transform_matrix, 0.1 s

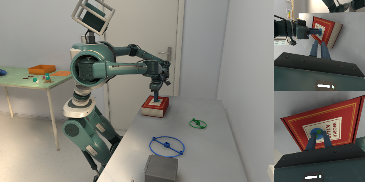R 417 109 75, 0 0 -100, -32 -95 0, 25. L 463 242 145, -28 -82 -50, 17 47 -87, 12. Base. Camera 283 -1198 611, 0 94 -34, 100 0 -1
right matrix: 0.948 -0.319 0.000 0.417 -0.319 -0.948 -0.004 0.109 0.001 0.004 -1.000 0.075; gripper: 0.025
left matrix: -0.946 0.166 -0.279 0.463 0.324 0.471 -0.820 0.242 -0.005 -0.866 -0.499 0.145; gripper: 0.012
base: 0.000 0.000 0.000

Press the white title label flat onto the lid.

right matrix: 0.948 -0.319 -0.004 0.417 -0.319 -0.948 -0.006 0.108 -0.002 0.007 -1.000 0.070
left matrix: -0.946 0.165 -0.279 0.464 0.324 0.471 -0.821 0.242 -0.004 -0.867 -0.499 0.144
